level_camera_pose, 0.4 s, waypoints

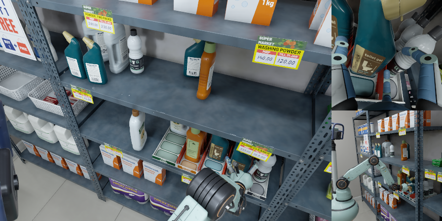R 376 956 626, 50 26 83, 86 -1 -51, 107, tips 0 -95 141, 40 24 147, -37 22 147. Base. Camera 1071, 0 69 72, 100 0 0
R594739407550526583586499449107t500500500i500500500m500500500 B500500500

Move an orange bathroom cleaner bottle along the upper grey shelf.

R585731392559522578580499440107m500501500
